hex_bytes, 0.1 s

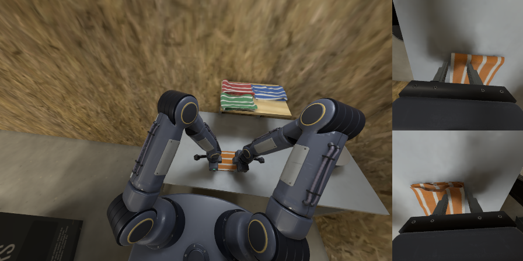R 235 758 311, -12 99 6, -4 5 -100, 47. L 105 759 319, 12 99 4, 4 -5 100, 47. Base. Head 8 52. Camera 790, 0 79 61, 100 0 0

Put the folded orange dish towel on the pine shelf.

80580A81D8008008009397F97F5823800800800939800800800800800
